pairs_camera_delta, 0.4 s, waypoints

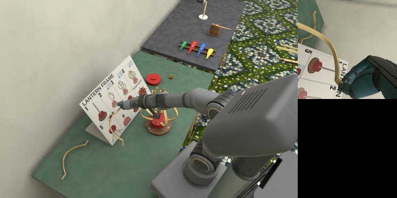R -117 19 1016, -45 -12 88, -88 20 -43, 0, tips 14 34 104, 16 45 105, 7 44 104. Base. Camera 1066, 0 -64 -77

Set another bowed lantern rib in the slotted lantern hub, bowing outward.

position x=+82 y=-41 z=-15 rotation rx=+18.5 ry=-15.2 rz=-11.5 thumb thumb_x=+3 thumb_y=+29 thumb_z=-16 index index_x=+1 index_y=-14 index_z=-7 middle middle_x=-3 middle_y=-13 middle_z=-7 | base forward=+0 left=+0 turn_left=+0.0
